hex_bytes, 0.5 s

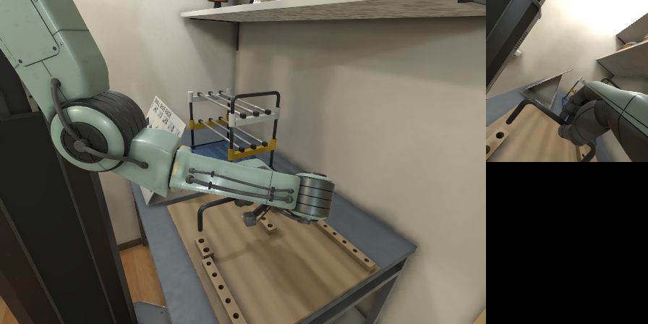R 2 377 524, -24 87 43, -43 -50 76, 8, tips 20 42 149, 31 69 150, 8 69 150, -13 52 68. Base. Camera 524, 2 46 89, 100 -5 0

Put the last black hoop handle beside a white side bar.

8249327727E7805836FFF800800800800800800800800800800800800800800800
